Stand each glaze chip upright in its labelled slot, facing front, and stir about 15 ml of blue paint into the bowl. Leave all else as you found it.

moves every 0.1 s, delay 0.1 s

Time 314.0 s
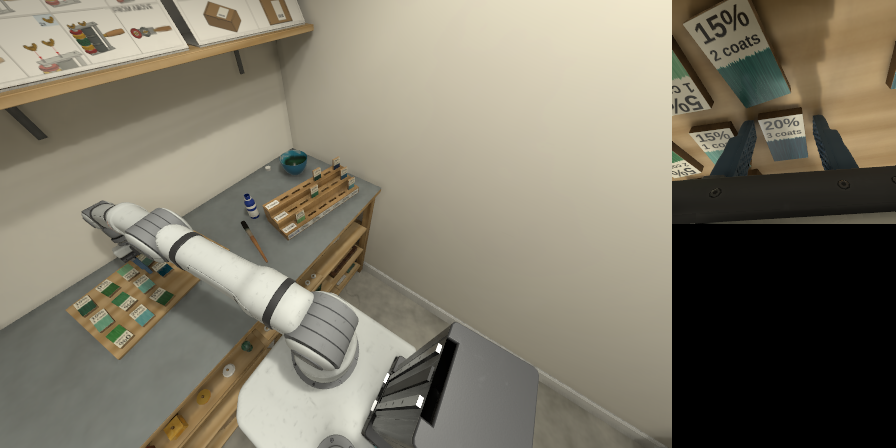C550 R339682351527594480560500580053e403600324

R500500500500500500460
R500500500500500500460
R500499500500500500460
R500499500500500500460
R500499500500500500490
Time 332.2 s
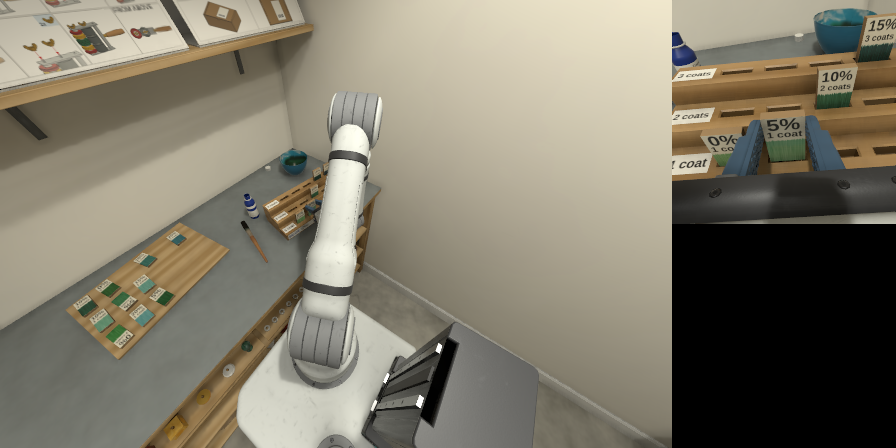C550 R473664412435535568572500569039e508552356

R500506499
R500506500
R500506500
R500506500
R500504500
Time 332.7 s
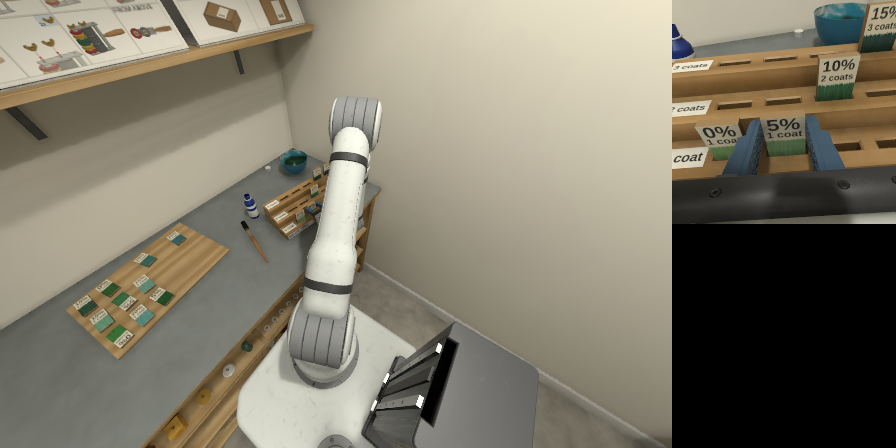C550 R473667411435535568572500569039e508555359

R500502500
R500502500500500499500
hold
hold
R500500500500500500500
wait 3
R500500500500500500516
hold
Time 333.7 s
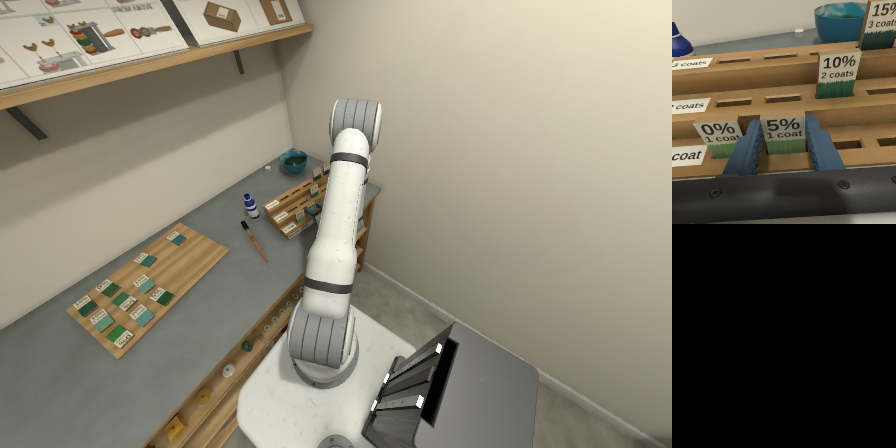C550 R473668411435534568572500569039e508556359

hold
hold
hold
hold
R501499499
R503497497
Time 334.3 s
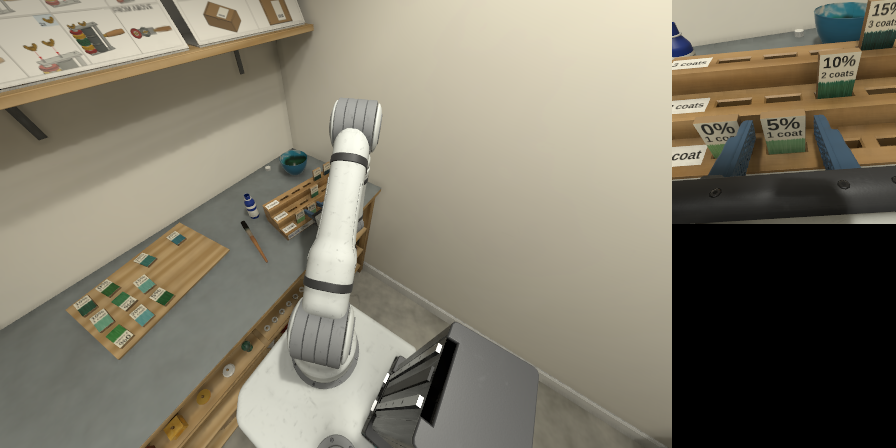C550 R473668411435534568572500569055e508556359

R506493493500500499500
R508487490
R505481487503496497500
R492478485509489493500
R476479481517480488500
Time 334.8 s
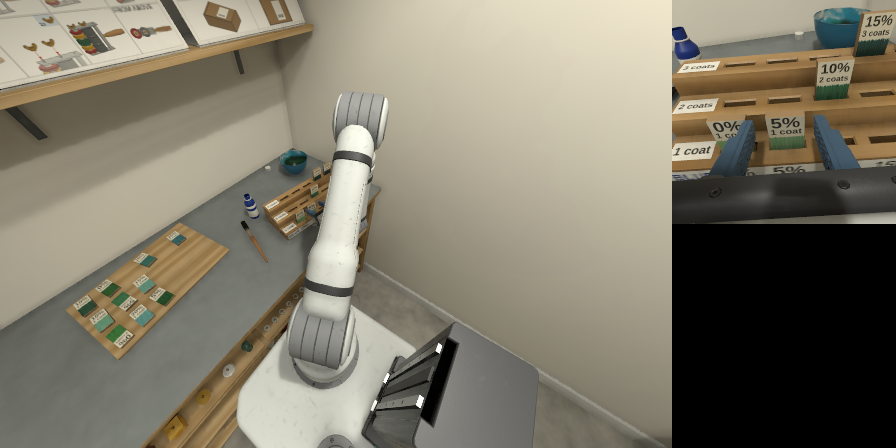C550 R475663408434535567571498570055e510551355

R460483475525469483500
R451488468530460480500
R448492466534457481500
R449496466536456484500
R451499468536455487500
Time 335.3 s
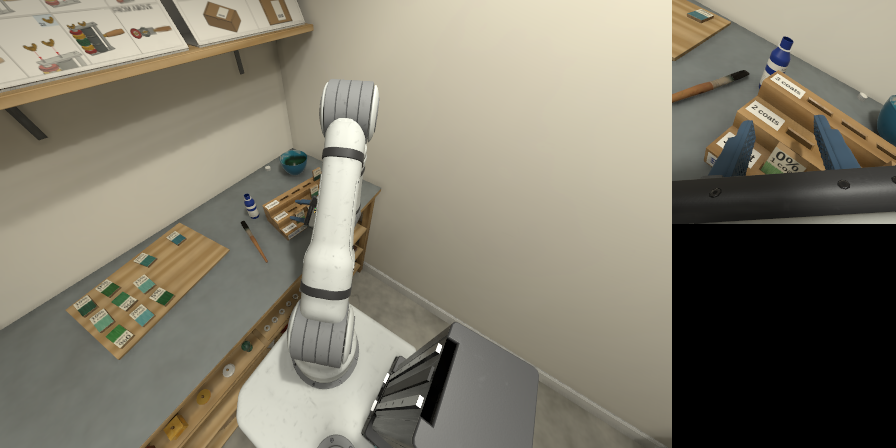C550 R456655394414533539518448584055e503546351

R453500469537455490500
R454501469537455494500
R455502470537455498500
R456502471537454500500
R458503472536454502500
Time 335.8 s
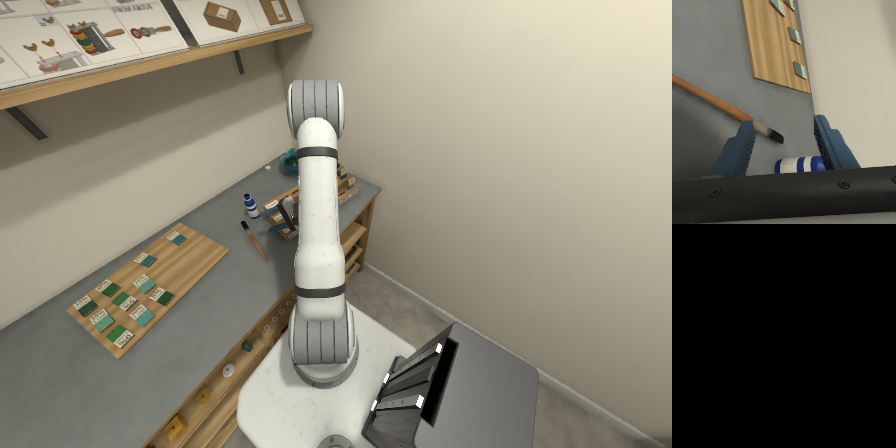C550 R432655378408537489461411523055e488546353

R459503472535454505500
R459504472534453508500
R459504473532453510500
R460504473531452511500
R461504473529452513500
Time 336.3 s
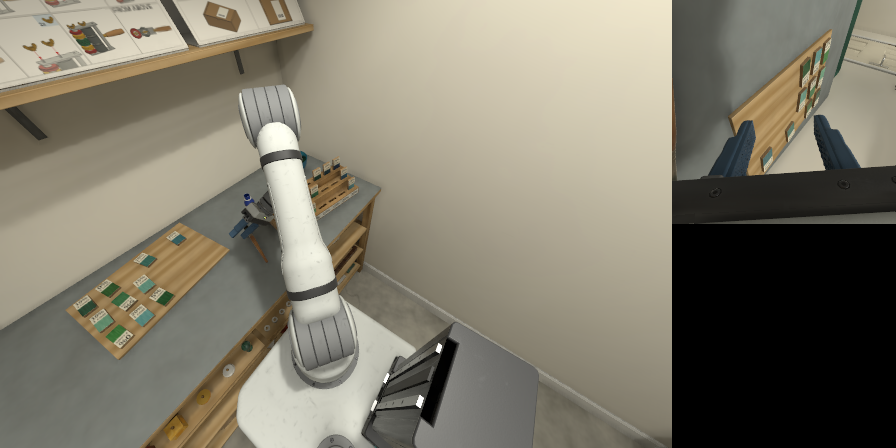C550 R411657364432550447488420441055e467548350

R461505473527451514500
R461506473525451515500
R460506474523450516500
R460506473521449516500
R460507473520448516500
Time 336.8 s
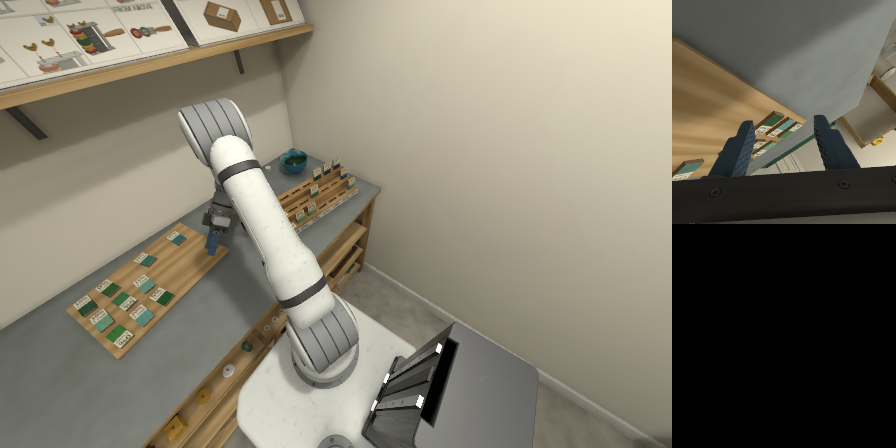C550 R391660351473568432565461435055e445551341

R460507473518447516500
R460508473516447516500
R459509472514446515500
R459511471512445513500
R458512471511445511500
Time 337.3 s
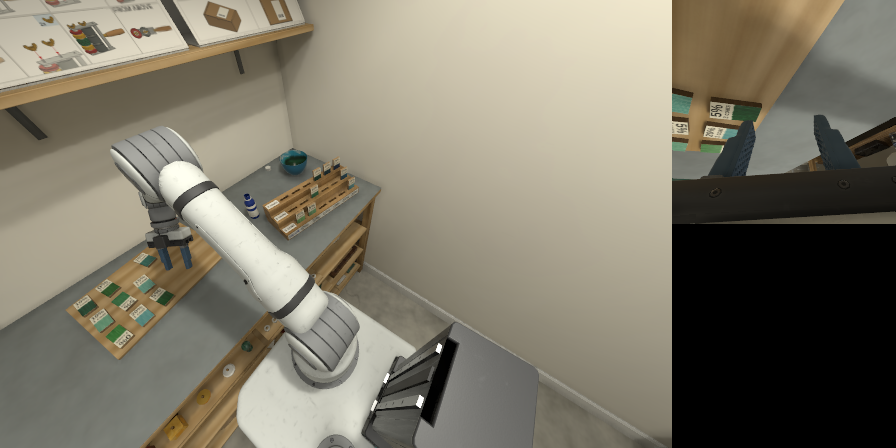C550 R370664337511585449599495513055e424557326

R461514474509449509500
R469515479507459507500
R479514486504472504500
R490511493502486502500
R497507498
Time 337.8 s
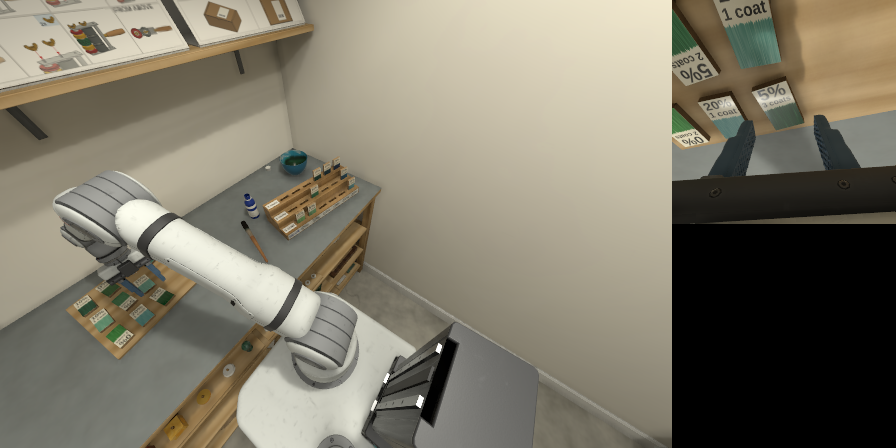C550 R353671326528593478559501581055e410567311

R500503500
hold
R500500500500500500500
hold
R500502500
R500508499500498500500
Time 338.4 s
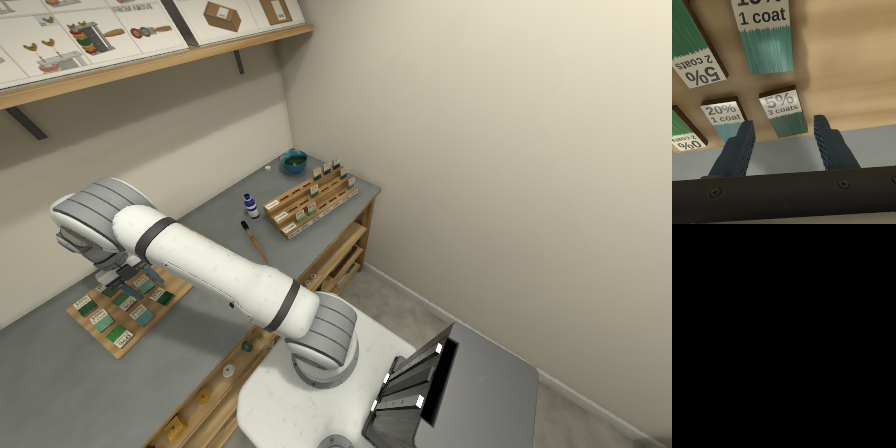C550 R352673325529594480556500583055e409568310

R500514499501497500500
R499518499501497500500
R499517500500498500500
R500512500
R501507500
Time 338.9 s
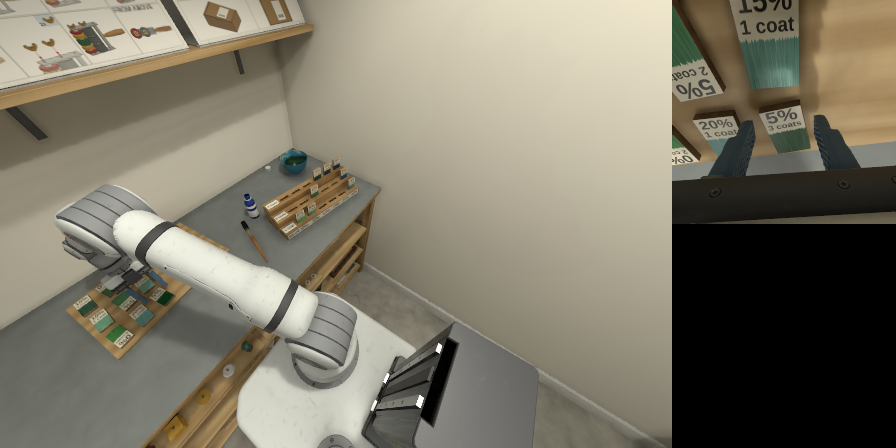C550 R352680325530594482553500585055e406572310

hold
R500501500
hold
hold
R500499500500500501460
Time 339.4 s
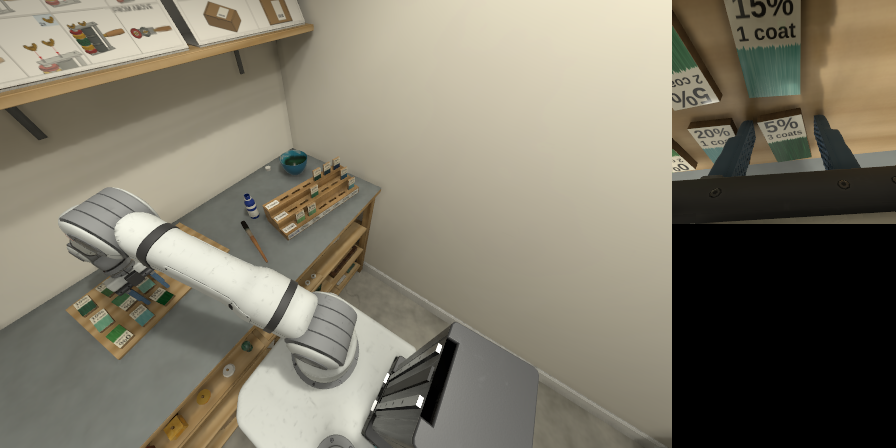C550 R352682325530594482552500585055e406573310

R500499500500500501460
R500500500500500500460
R500500500500500500460
R500500500500500500460
R500499500500500500490
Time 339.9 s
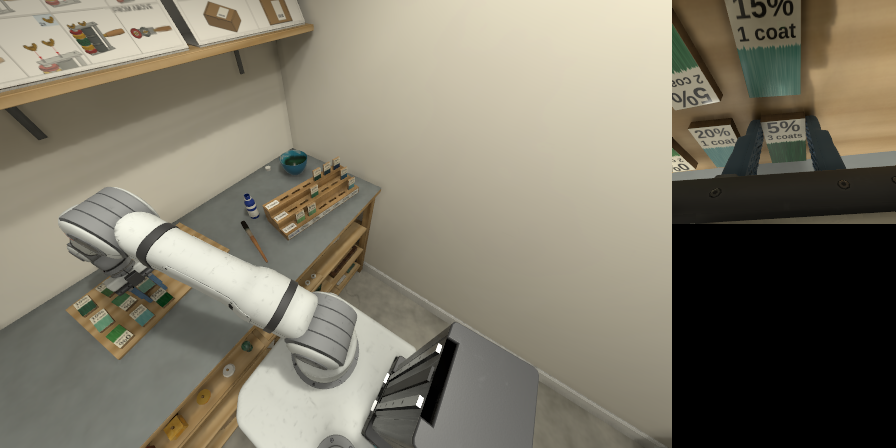C550 R352682325529594482552500585039e406573310

R500498500500500500490
R500495500500500500490
R502489501500502500500
R506483505500509500500
R513479512498521499500
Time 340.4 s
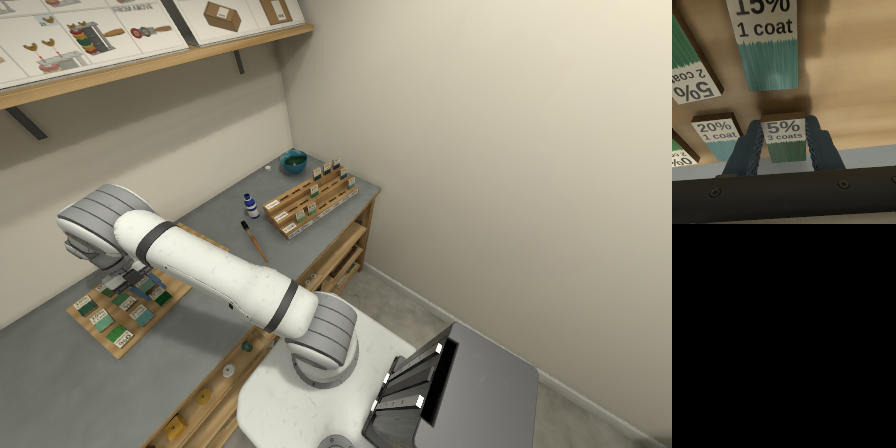C550 R352679325529594481554500584039e407572310

R522478522495537497500
R529479530493549496500
R532480533492554494500
R532482532491554492500
R532484531489554490500
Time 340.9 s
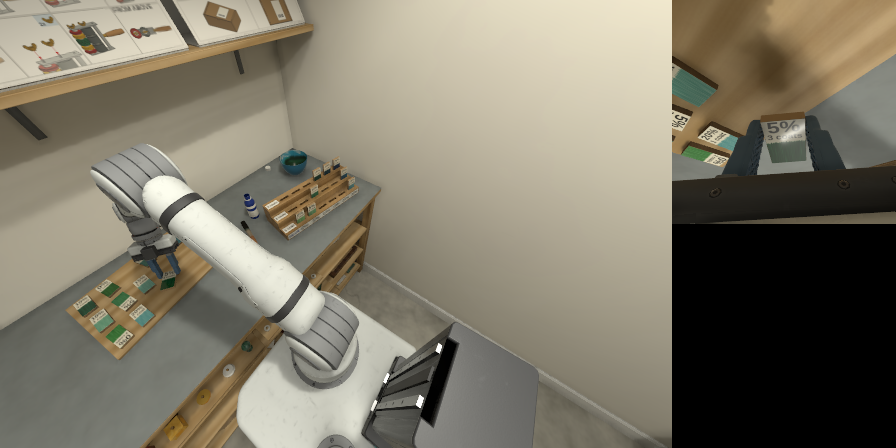C550 R364668338511590457597500524039e419561322

R531485531488553490500
R531485532486553489500
R531485531485552489500
R531487531483551488500
R531487531481550488500
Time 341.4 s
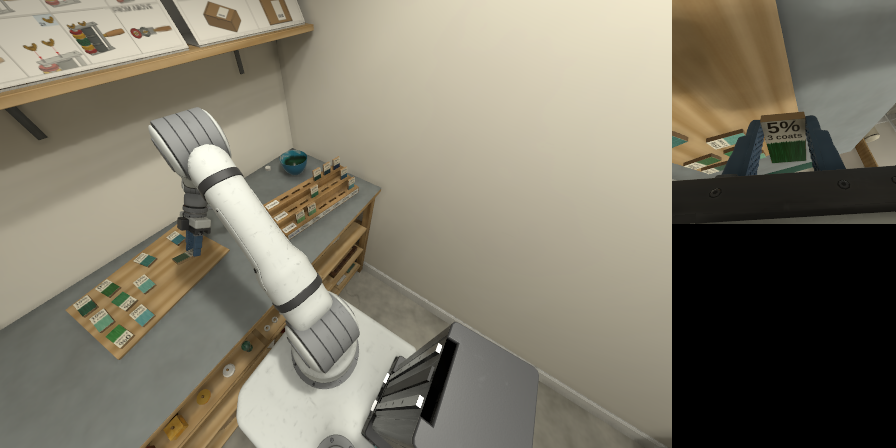C550 R380661353476578442575477438039e438552336

R531487532480550489500
R532487532478550490500
R532487531476549490500
R532488531474548491500
R531488532473547493500
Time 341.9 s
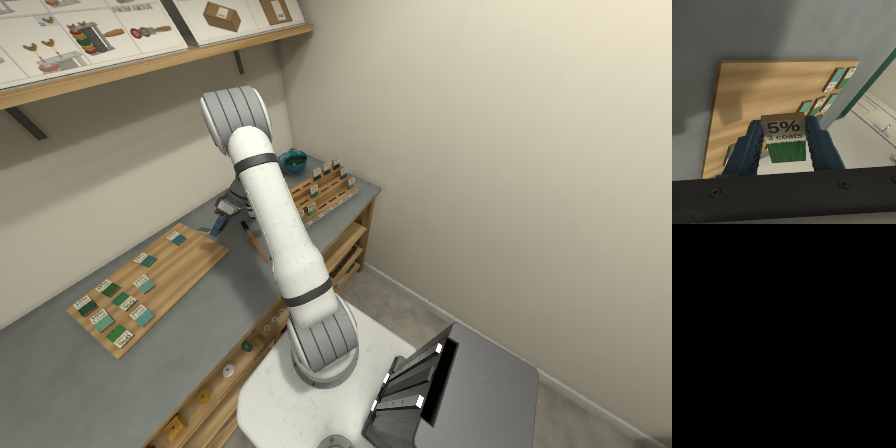C550 R396654370441564452498439421039e457547344

R532488533472547495500
R533488533470547496500
R533489533469546498500
R533488534468545500500
R534488535468545503500
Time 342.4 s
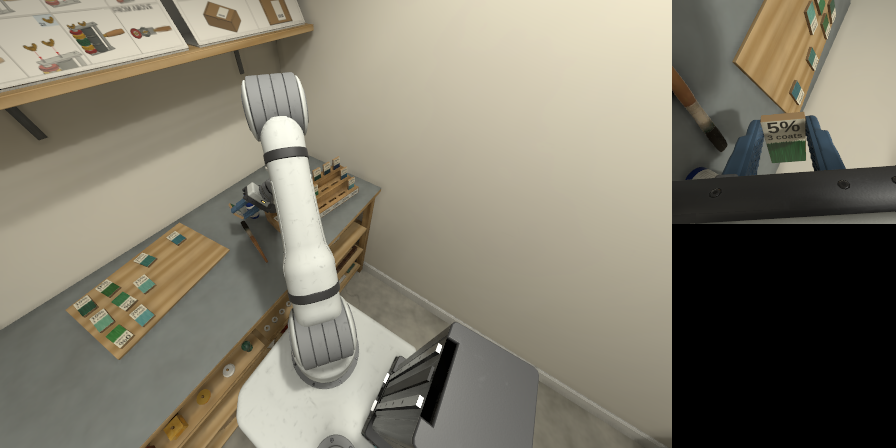C550 R413649387416552483450414488039e474542346

R535489535467544505500
R536489536467544508500
R536489537466543511500
R537490537467542514500
R537490538468541517500
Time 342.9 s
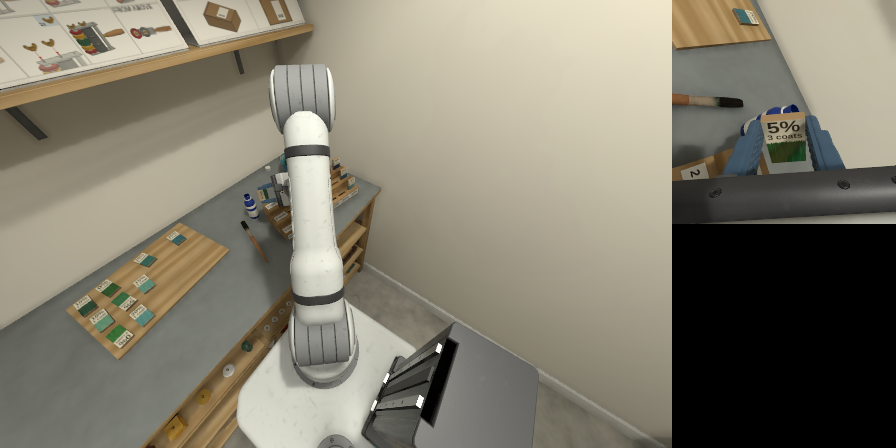C550 R431643405413542524484428568039e485539344

R538490539468541520500
R538491539469540523500
R537494538471538524500
R533499533476533523500
R525505526482525518500
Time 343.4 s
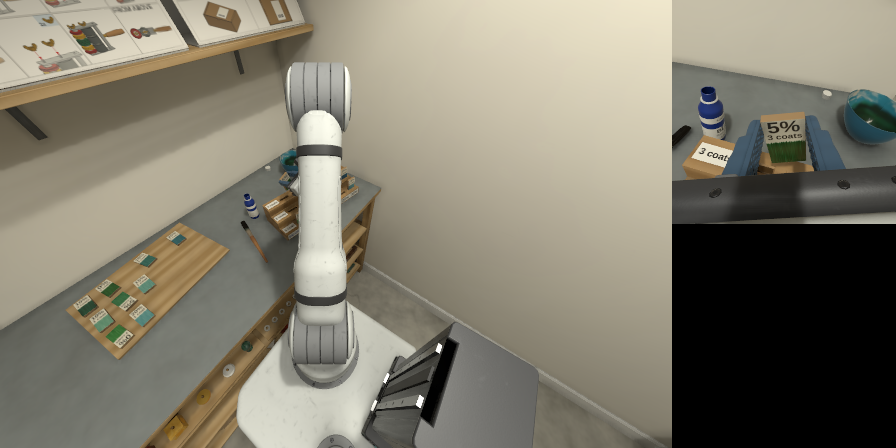C550 R450639424428535560557481580039e492538343

R514513514490514511500
R504516506496505504500
R500514501499501501500
R499508500
hold
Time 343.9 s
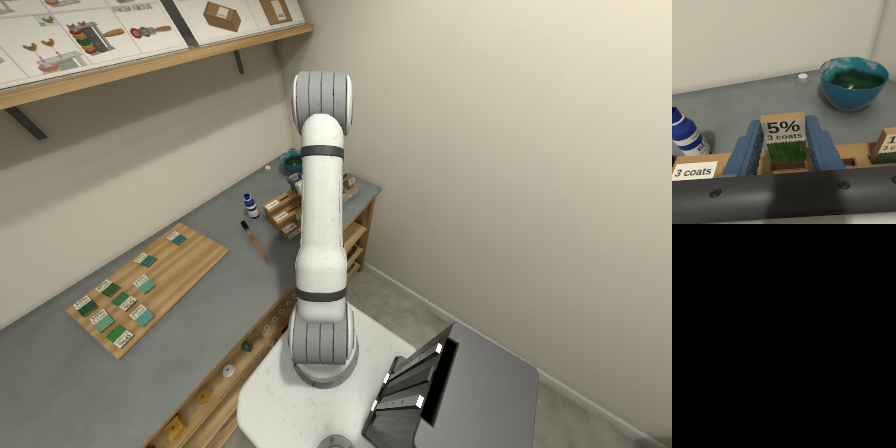C550 R456645430435534568572500569039e493542348

hold
R500500500
hold
R500501500
R500502500
R500504499500501501500
R501506500
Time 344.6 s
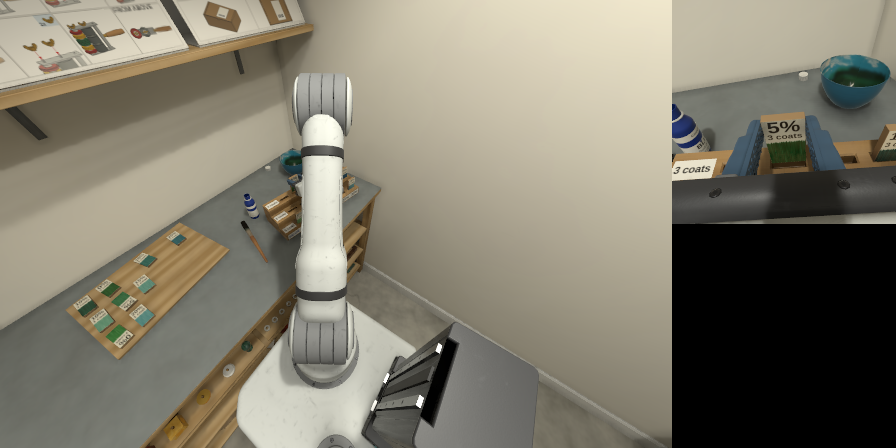C550 R456646430435534568572500569039e493543349

R500506500
R500506500
R500506499
R500506499
R500507501
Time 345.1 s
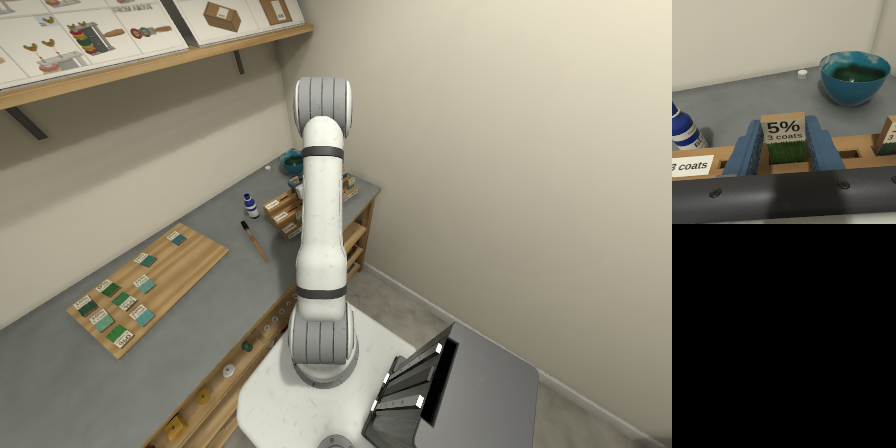C550 R456649429435533568573501569039e493545351

R500506500
R500506500
R500506500
R500504500
hold
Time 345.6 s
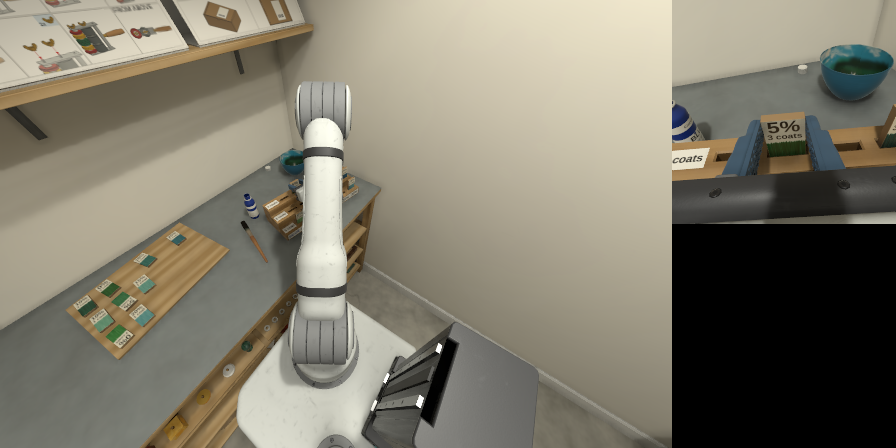C550 R456652429435533568573501569039e493547353

hold
R500502500499500500513
hold
hold
hold
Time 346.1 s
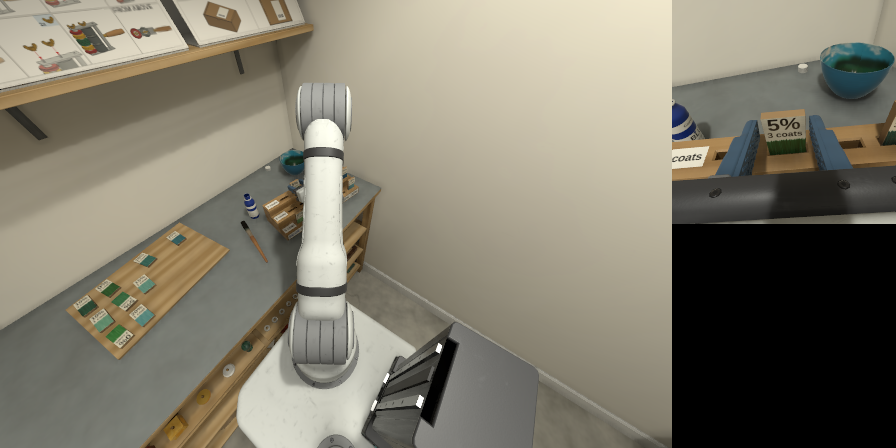C550 R456653429435533568573502569051e493548354

R501498498
R503496496
R506492494
R509487490501500499500
R507483487501498499500
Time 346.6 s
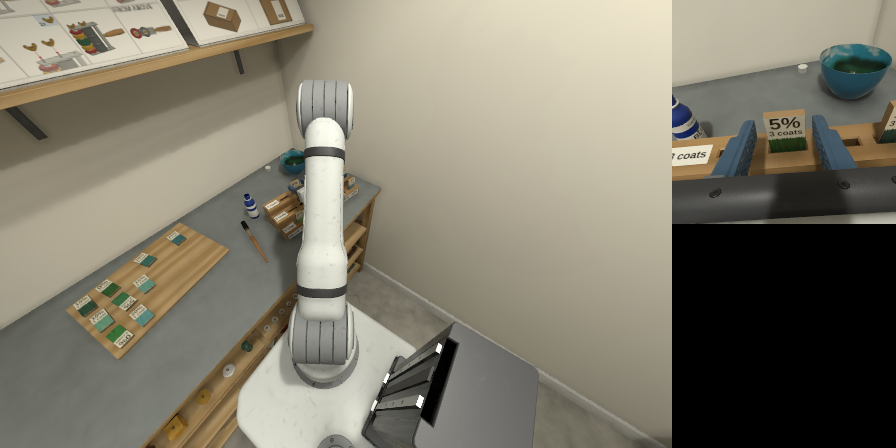C550 R457651428435533568573501569052e494546352

R497481485502494497500
R481483481502488494500
R463487470502479489500
R451492460503471486500
R447496455504466483500
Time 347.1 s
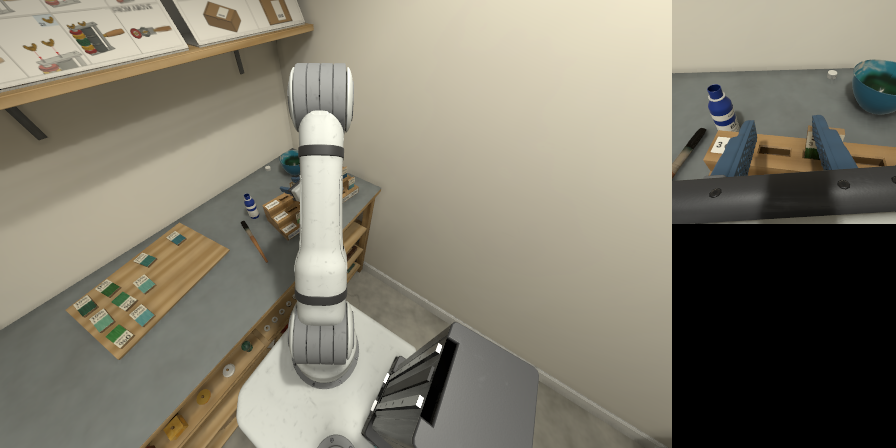C550 R449643416426539554556491583052e493538344

R445501454506464482500
R445504453507463481500
R444507452509462480500
R445508453512462480500
R445509453514461481500
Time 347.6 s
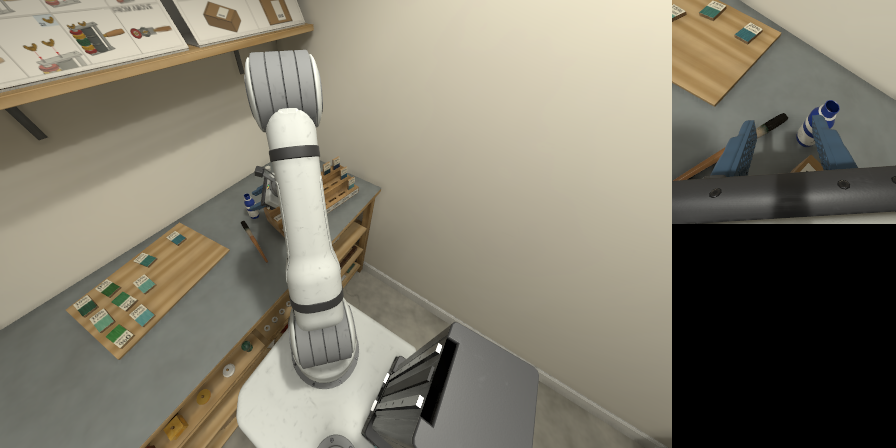C550 R421644393422562510490471595052e480533335

R446510453516460482500
R446510453517459483500
R446511453519459485500
R446512454520459486500
R446513454521460488500
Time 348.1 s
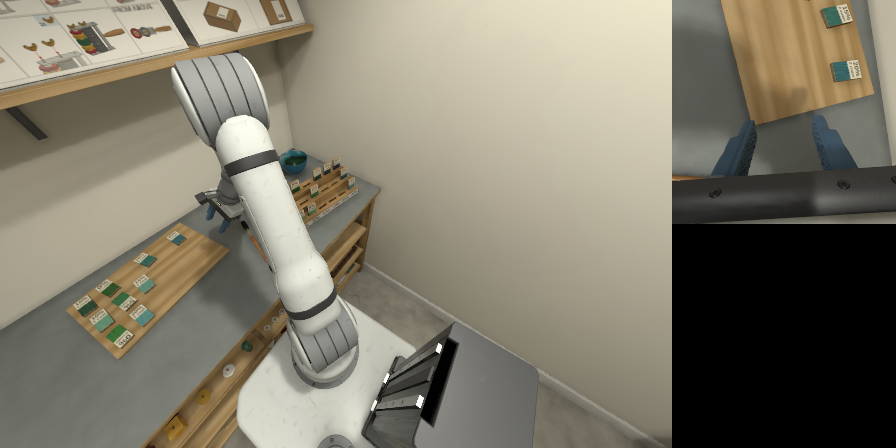C550 R393650369447584485423461551052e462532327

R446513454522460490500
R447514453522460492500
R447515453523461493500
R447515454523462495500
R447516455522462497500
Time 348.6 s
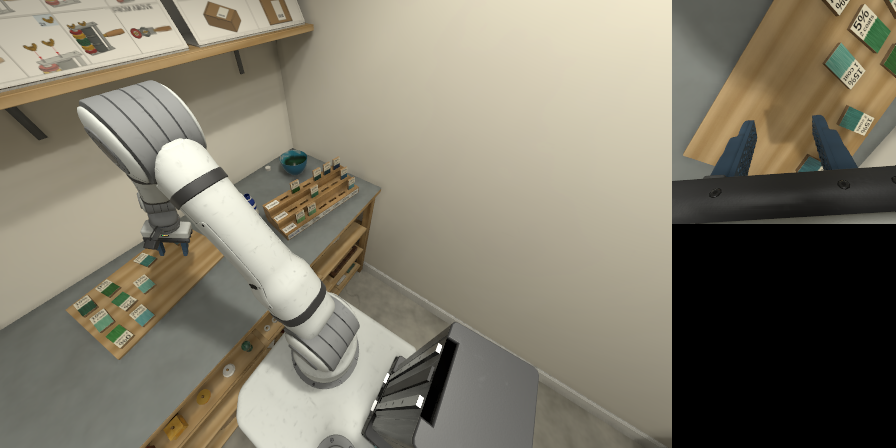C550 R366657346472596493408471473052e441537315

R448518455521463499500
R449519456521464500500
R450521456519466501500
R456521462516471502500
R468519473511479502500
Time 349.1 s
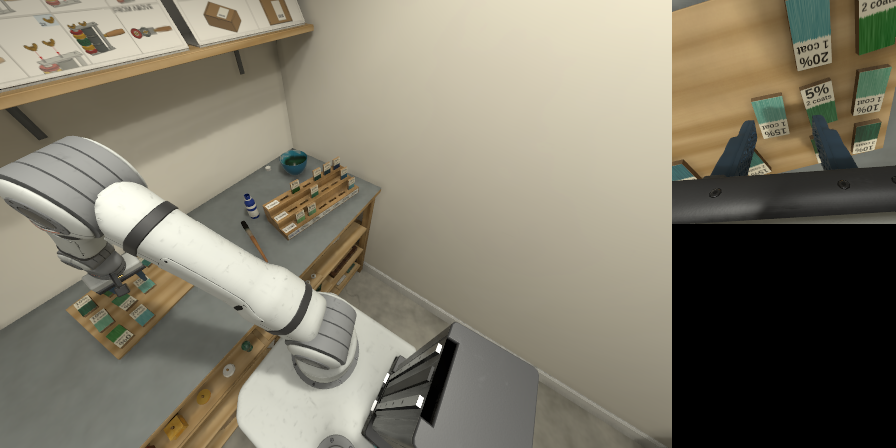C550 R339667323472596510445493417052e422546301

R481514485507488501500
R493510494503495500500
R498507498
hold
hold
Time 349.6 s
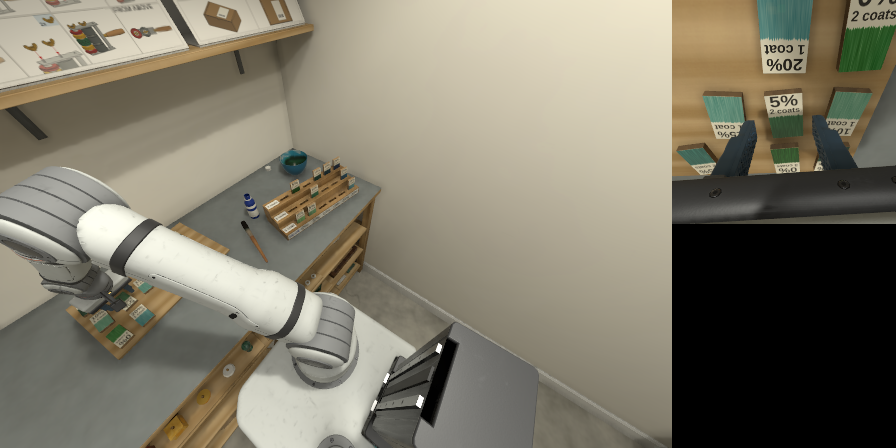C550 R332673317470594514458500409052e415553296

hold
hold
R500506500500499501500
R499513500
R499518500500499500500
R498517500500499500500
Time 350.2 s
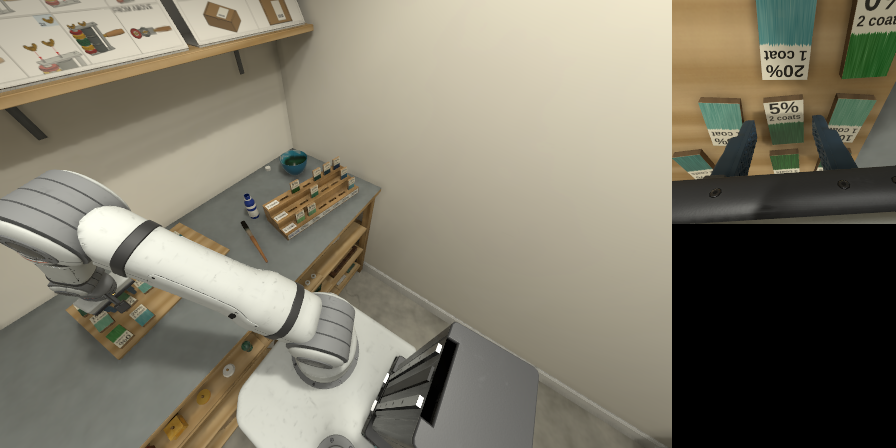C550 R332677317469594514459500409052e414554296

R500514500
R500509500
R500504500
hold
hold
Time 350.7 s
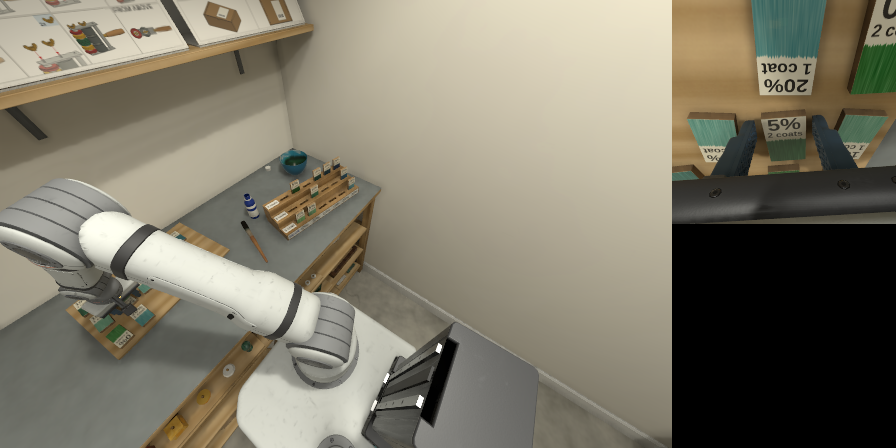C550 R331682317469594513460500408052e411558297

R500500500500500500460
R500500500500500500460
R500500500500500500460
R500499500500500500460
hold
R500495500
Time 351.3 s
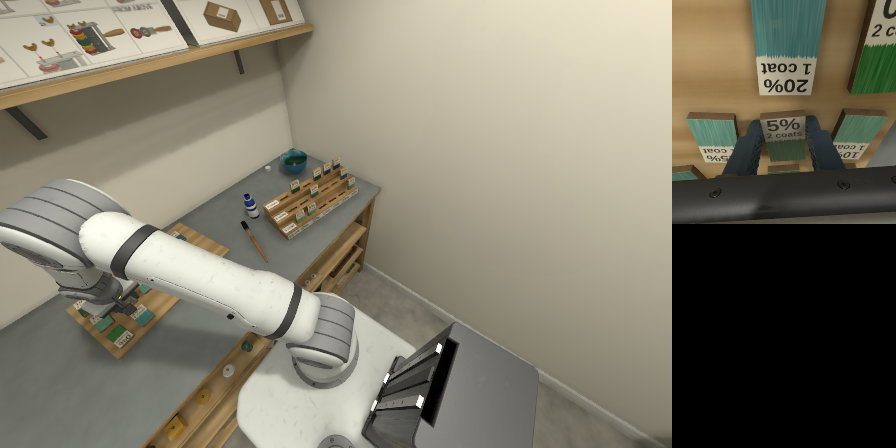C550 R331682317469594513460500408039e411558297

R501491500
R505485503499503500500
R511481508497507500500
R525476520492516499500
R540475532487524498500
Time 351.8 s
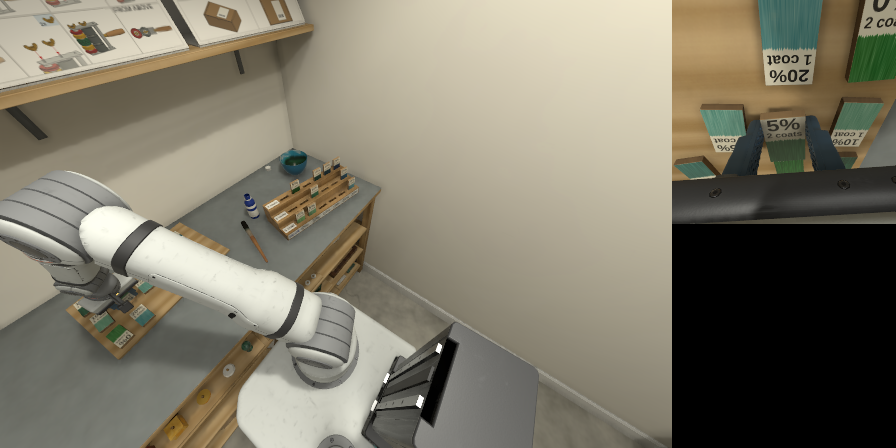C550 R333676319469594513456498410039e414554297

R551475540483531498500
R554476541481534498500
R554477542479536499500
R555479543478536501500
R556481544478537503500
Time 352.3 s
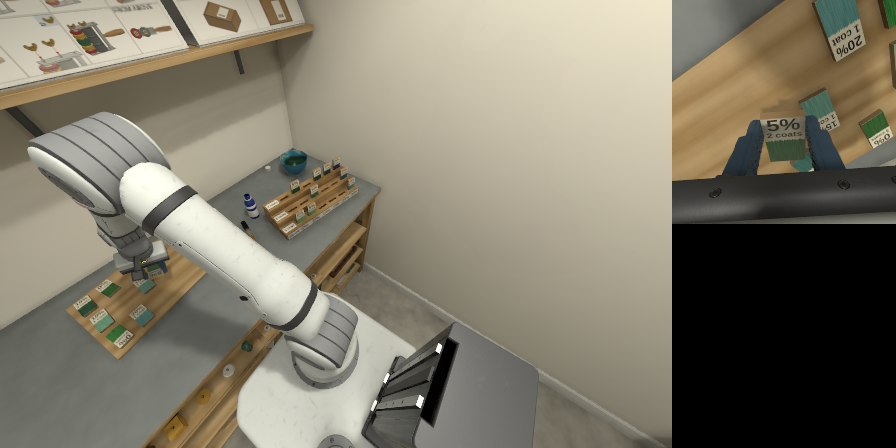C550 R357664337475597500417478449039e431541309

R556481543478538504500
R555481543478539506500
R555482543478540508500
R556484543478540510500
R556484543479540512500
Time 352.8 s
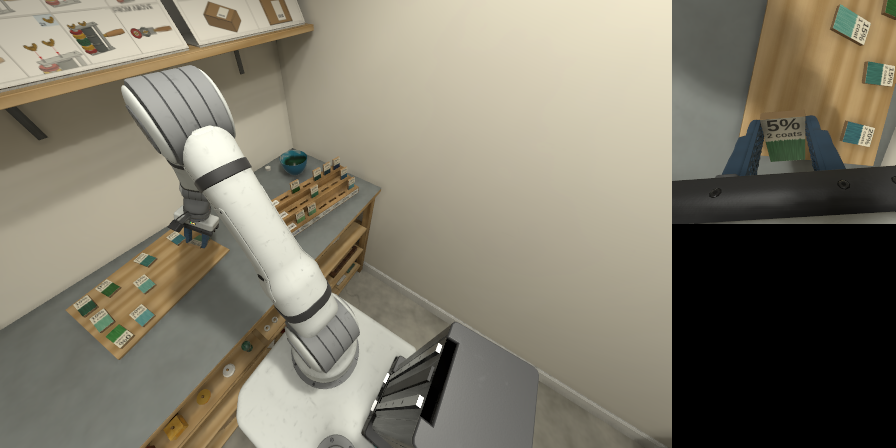C550 R386655359459590484410464524039e452534322

R556485544480540513500
R556486544481541515500
R556487544483541517500
R556488544485540518500
R557489544487539518500
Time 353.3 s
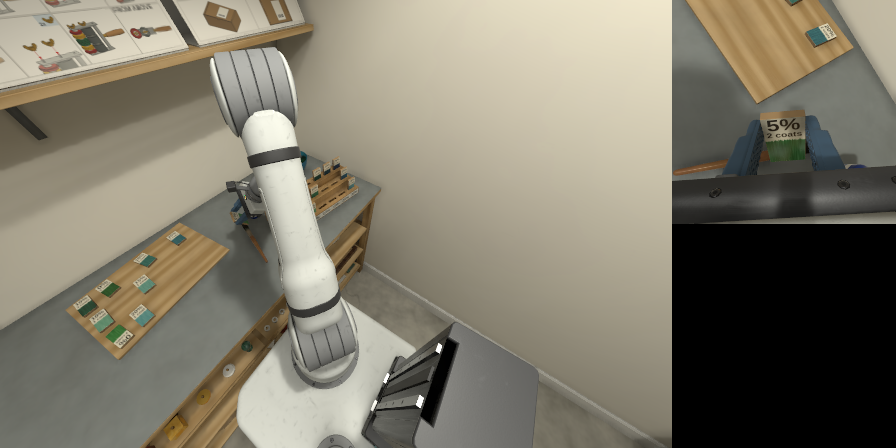C550 R414647381430571496462467586039e474531331

R557490544489539519500
R557492544492538519500
R557494544494537519500
R556498545496536518500
R554502543497534517500
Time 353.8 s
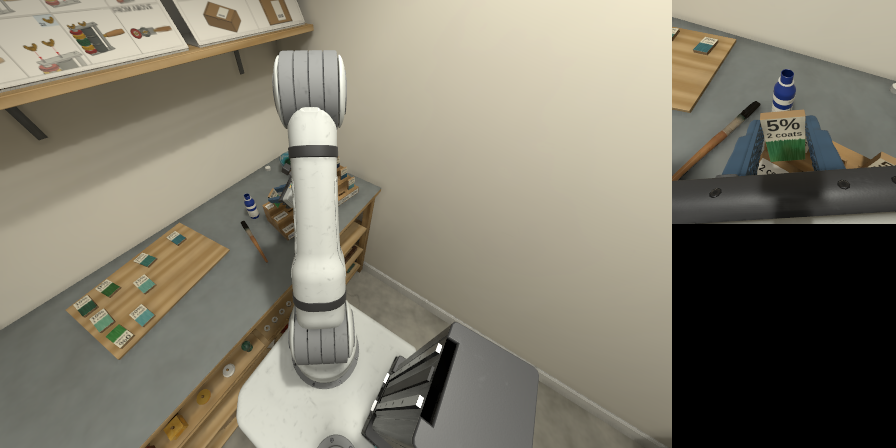C550 R443642404420547538534484593039e491533337

R545510535498527513500
R534516526498520509500
R518522516498512505500
R507524507498505502500
R500519502499501501500
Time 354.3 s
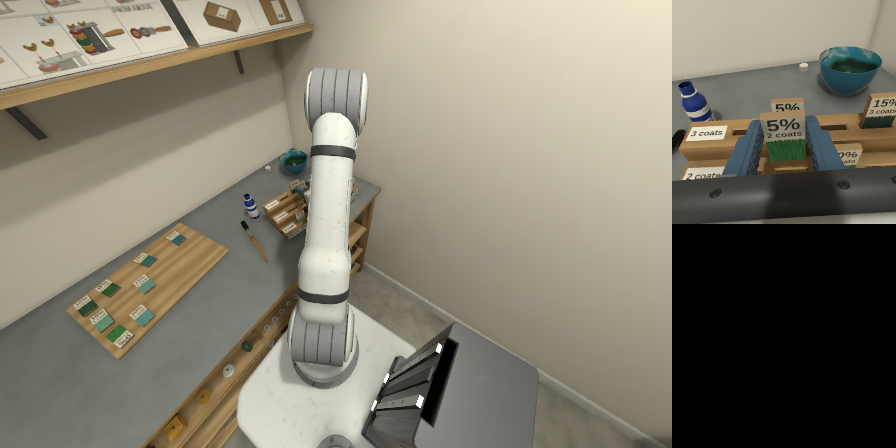C550 R464648420435534568572499570039e499541347

R499511500
R499505499
hold
hold
hold
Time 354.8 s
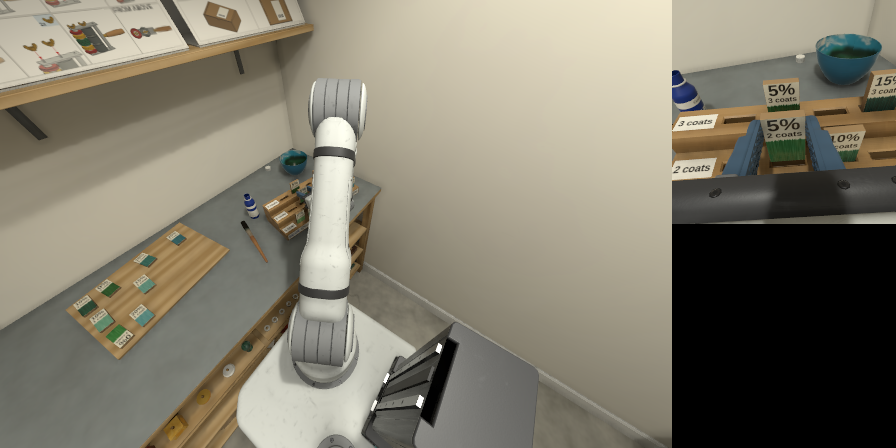C550 R465653420435534568573500569039e499545351

R499501500
R499503500
R499505500
R499506500501500500500
R499506500
R500506500
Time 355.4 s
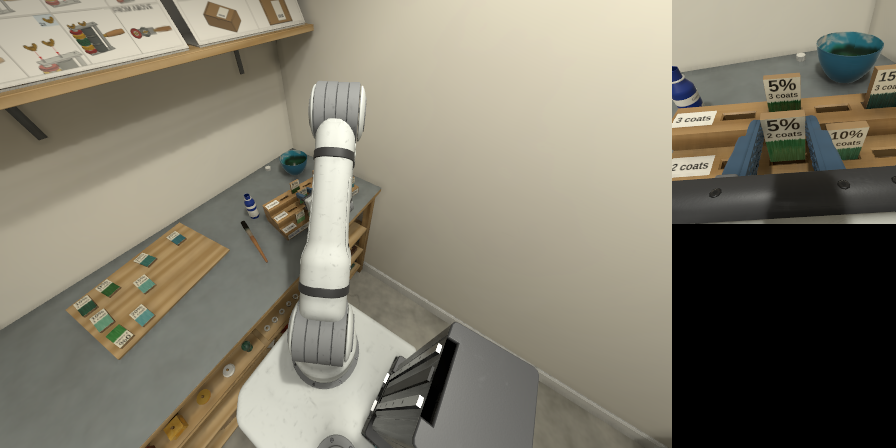C550 R464656420435534568573500569039e499547353

R500506500
R501506500
R500508500
R499508501
R500506500
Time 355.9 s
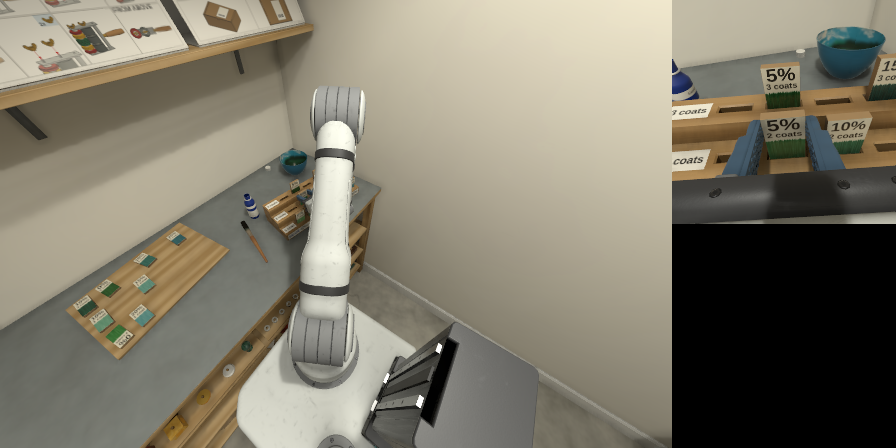C550 R464659420435534568572500569039e500549355

R500506500
R500505500
hold
hold
R500500500500500500500
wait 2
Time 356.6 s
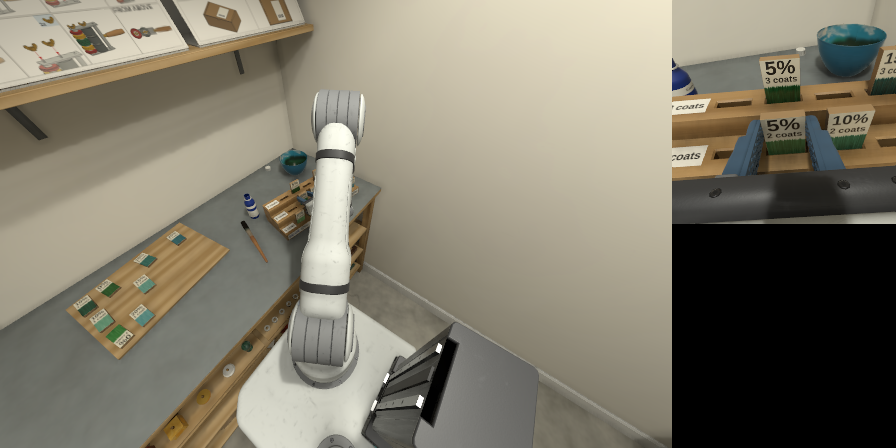C550 R464660420435533569572500569039e500551357

hold
R500500500500500500513
hold
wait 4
R501499499
R503497497
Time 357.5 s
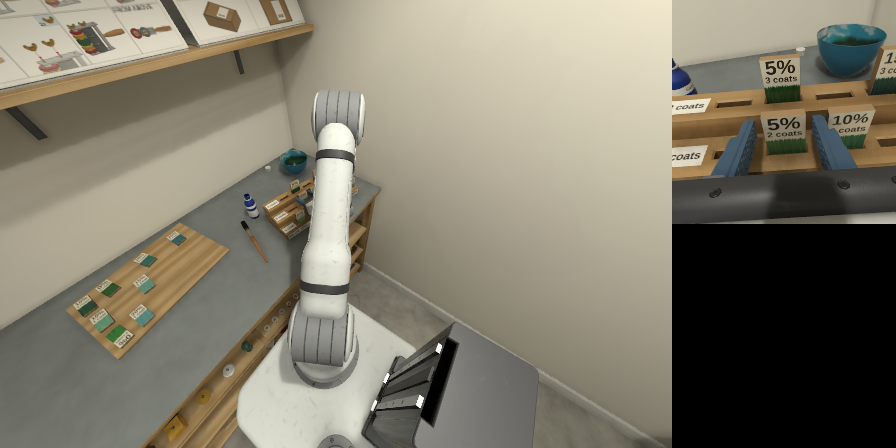C550 R464661420435533568572500569052e500551357

R505494494499500499500
R508488490500499499500
R506483487503497498500
R494479486509491494500
R477480483515482489500
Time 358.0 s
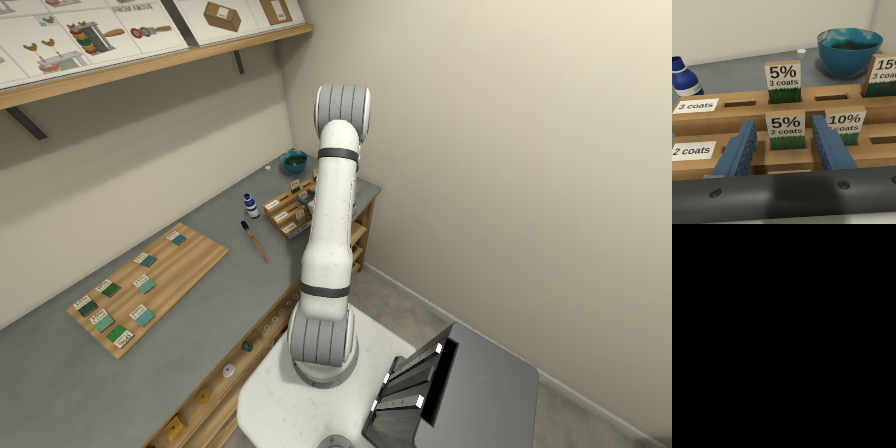C550 R467656417434533568571498570052e502547353

R459485477524470484500
R450490471531462482500
R446495469536458483500
R446499468537457486500
R447502469538456489500
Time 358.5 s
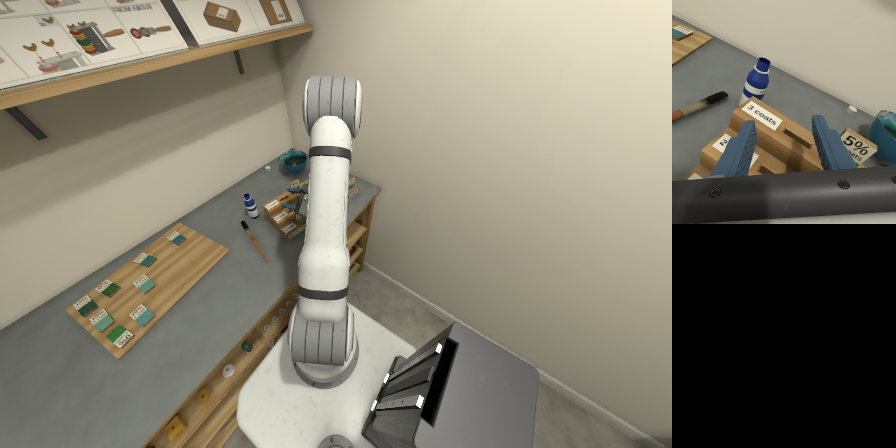C550 R447649405413529541523449583052e496544351

R448502469539456492500
R450504470540457496500
R451504471539457500500
R453505472538456502500
R453505473538456505500
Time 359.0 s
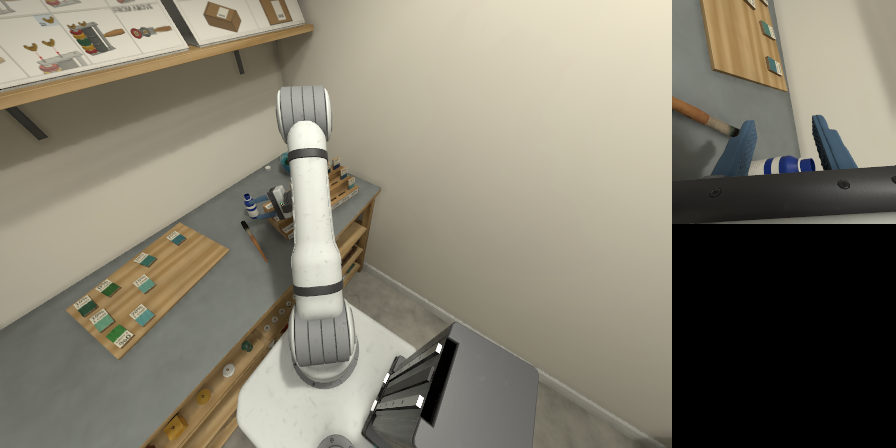C550 R421650389405529489469408524052e482550356

R454506472537456508500
R455507473536456510500
R456507474535456512500
R457507474534455514500
R457507474532454515500
